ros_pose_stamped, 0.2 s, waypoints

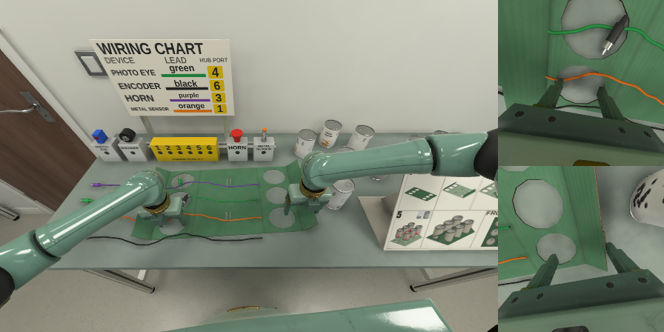R 389 -207 908, 0 0 -100, -4 -100 0, 90. L 405 221 872, 0 0 -100, -4 -100 0, 63. Base. Camera 119 -9 1449, 66 -6 -75, -10 -100 0
right_pose: {position: {x: 0.3894, y: -0.2067, z: 0.9079}, orientation: {x: -1.000, y: 0.019, z: 0.000, w: 0.001}}
right_gripper: {position: 0.0898}
left_pose: {position: {x: 0.4045, y: 0.2207, z: 0.8720}, orientation: {x: -1.000, y: 0.018, z: -0.002, w: 0.001}}
left_gripper: {position: 0.0635}
base: {forward: 0.0000, left: 0.0000, turn_left: 0.000}

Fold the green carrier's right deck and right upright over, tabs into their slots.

right_pose: {position: {x: 0.3903, y: -0.1796, z: 0.9135}, orientation: {x: -1.000, y: 0.019, z: 0.000, w: 0.001}}
right_gripper: {position: 0.0887}
left_pose: {position: {x: 0.4045, y: 0.2181, z: 0.8677}, orientation: {x: -1.000, y: 0.016, z: -0.003, w: 0.000}}
left_gripper: {position: 0.0649}
base: {forward: 0.0000, left: -0.0001, turn_left: 0.000}
